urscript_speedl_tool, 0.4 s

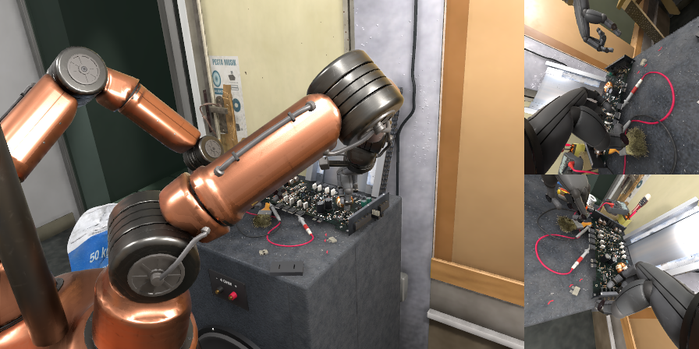R 137 482 929, -9 99 -9, -8 8 99, 17, tips 12 18 105, 12 60 106, 6 36 62, -8 34 55. L -39 506 1005, 12 97 23, -96 17 -22, 18, tips 14 -18 91, 14 -60 91, 6 -37 63, -8 -34 55. Camera 579, -4 39 92, 99 10 0

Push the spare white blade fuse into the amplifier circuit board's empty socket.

speedl(in_tool([0.035, 0.007, 0.026, -0.09, -0.15, -0.41]), a=5) # right
rq_move(199) # right
set_thumb([0.000, 0.000, 0.000]) # right
set_index([0.000, 0.000, 0.000]) # right
set_middle([0.000, 0.000, 0.000]) # right
set_ring([0.000, 0.000, 0.000]) # right
speedl(in_tool([-0.007, 0.012, 0.004, -0.20, 0.12, -0.62]), a=5) # left
rq_move(199) # left
set_thumb([0.000, 0.000, 0.000]) # left
set_index([0.000, 0.000, 0.000]) # left
set_middle([0.000, 0.000, 0.000]) # left
set_ring([0.000, 0.000, 0.000]) # left
